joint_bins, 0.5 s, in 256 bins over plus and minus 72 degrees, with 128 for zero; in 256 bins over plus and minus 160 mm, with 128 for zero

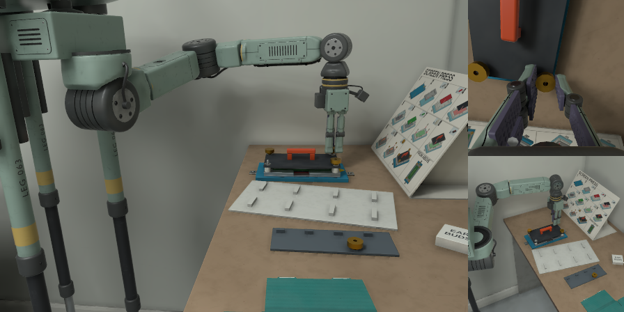R joints -86 101 88 90 78 92 -25, 645 360 68, 0 0 -100, -37 93 0, 23. Torso joints 605. Base. Camera 762 -627 339, -36 89 -29, 93 36 -4

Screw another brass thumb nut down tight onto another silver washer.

129 124 124 128 133 132 233 31 128 128 128 128
